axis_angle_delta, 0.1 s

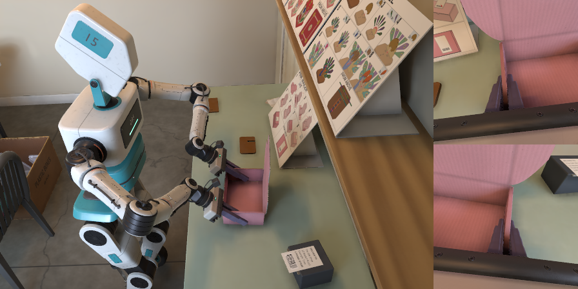R 569 -148 22, 76 6 -64, 6 -100 -2, 9. L 554 76 35, 76 7 -64, 6 -100 -3, 9. Base. Camera 671 -1124 1171, -15 77 -62, 99 14 -6

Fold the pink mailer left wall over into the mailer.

right position: -0.1 -0.3 -0.7; rotation: -0.99 -0.12 0.02 1.3; gripper: 0.5
left position: 0.0 -0.1 0.2; rotation: -0.97 0.00 -0.24 1.7; gripper: 0.6
